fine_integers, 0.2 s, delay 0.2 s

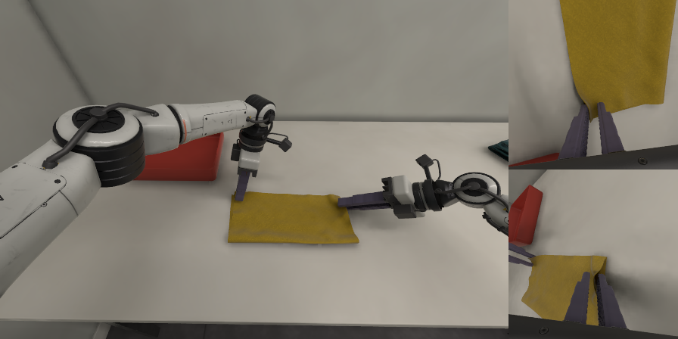R 487 -258 828, 35 66 -67, -2 -71 -71, 13. L 526 44 826, -17 21 -96, -99 0 17, 16. Base. Head 0 45. Camera 151 0 1304, 71 0 -71, 0 -100 0
48707,-25842,82801,-23274,1953,-4060,1304,52559,4382,82570,-21644,22013,4171,1587,0,0,0,14,7864

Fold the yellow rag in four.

47603,-28240,84227,-23378,1994,-3987,2204,53022,4397,84844,-21542,22100,4171,2487,-8,-1,0,2,7860
